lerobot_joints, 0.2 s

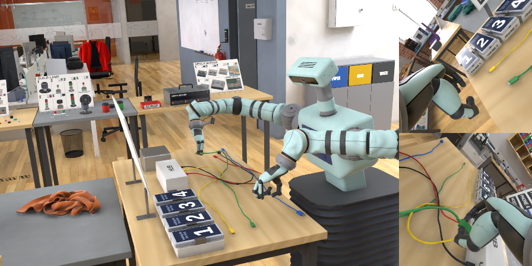R joints 83 78 -57 93 143 -81 -21, 550 -240 100, 0 0 -100, 25 97 0, 5, tips 15 26 91, 15 50 92, 6 38 53. L joints 108 104 -85 123 100 -71 69, 504 332 131, 0 0 -100, -100 1 0, 15, tips 14 -20 90, 14 -58 92, 5 -37 62. Torso joints 160. Base. Camera 1011 1408 696, -26 -93 -28, -96 28 -5
{"right_j1.pos": 83.1, "right_j2.pos": 77.6, "right_j3.pos": -57.0, "right_j4.pos": 92.7, "right_j5.pos": 142.6, "right_j6.pos": -81.1, "right_j7.pos": -20.8, "right_grip.pos": 6, "right_thumb_x.pos": 15.1, "right_thumb_y.pos": 26.2, "right_thumb_z.pos": 90.8, "right_index_x.pos": 15.0, "right_index_y.pos": 50.2, "right_index_z.pos": 92.1, "right_middle_x.pos": 5.7, "right_middle_y.pos": 37.7, "right_middle_z.pos": 52.8, "left_j1.pos": 108.0, "left_j2.pos": 103.9, "left_j3.pos": -85.3, "left_j4.pos": 123.2, "left_j5.pos": 100.4, "left_j6.pos": -70.7, "left_j7.pos": 68.6, "left_grip.pos": 18, "left_thumb_x.pos": 14.3, "left_thumb_y.pos": -20.3, "left_thumb_z.pos": 90.4, "left_index_x.pos": 14.0, "left_index_y.pos": -58.3, "left_index_z.pos": 91.7, "left_middle_x.pos": 5.3, "left_middle_y.pos": -36.5, "left_middle_z.pos": 62.1, "t1.pos": 160.4, "forward.pos": 0.0, "left.pos": 0.0, "turn_left.pos": 0.0}

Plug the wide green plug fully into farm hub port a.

{"right_j1.pos": 86.0, "right_j2.pos": 70.0, "right_j3.pos": -58.2, "right_j4.pos": 91.4, "right_j5.pos": 141.8, "right_j6.pos": -82.5, "right_j7.pos": -21.1, "right_grip.pos": 0, "right_thumb_x.pos": 16.8, "right_thumb_y.pos": 43.2, "right_thumb_z.pos": 81.9, "right_index_x.pos": 18.9, "right_index_y.pos": 34.2, "right_index_z.pos": 81.2, "right_middle_x.pos": 5.7, "right_middle_y.pos": 37.7, "right_middle_z.pos": 52.7, "left_j1.pos": 108.0, "left_j2.pos": 104.0, "left_j3.pos": -85.3, "left_j4.pos": 123.3, "left_j5.pos": 100.5, "left_j6.pos": -70.7, "left_j7.pos": 68.5, "left_grip.pos": 18, "left_thumb_x.pos": 14.4, "left_thumb_y.pos": -20.7, "left_thumb_z.pos": 91.3, "left_index_x.pos": 13.9, "left_index_y.pos": -58.4, "left_index_z.pos": 91.7, "left_middle_x.pos": 5.3, "left_middle_y.pos": -36.5, "left_middle_z.pos": 62.3, "t1.pos": 160.2, "forward.pos": 0.0, "left.pos": 0.3, "turn_left.pos": 0.0}
